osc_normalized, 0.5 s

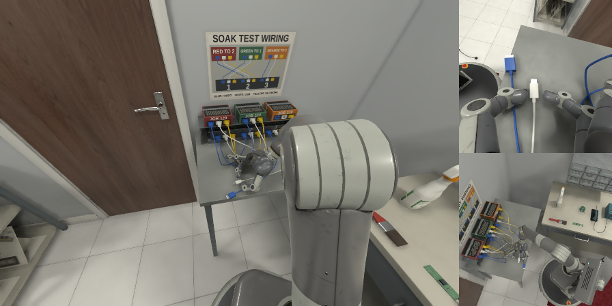R 454 275 12, -30 57 -76, 81 57 11, 25, tips 0 -25 158, 30 125 157, 0 23 160, -30 125 157. Base. Head 17 41. Camera 37 207 559, 71 20 -67, 28 -96 1

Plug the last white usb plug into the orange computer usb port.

[-0.001, 0.003, -0.042, 0.000, 0.000, 0.000, 0.66, 0.000, 0.000, 0.000, 0.000, 0.000, 0.000, 0.000, 0.000, 0.000, 0.000, 0.000, 0.000, 0.000, 0.000, 0.000, 0.000, 0.000]
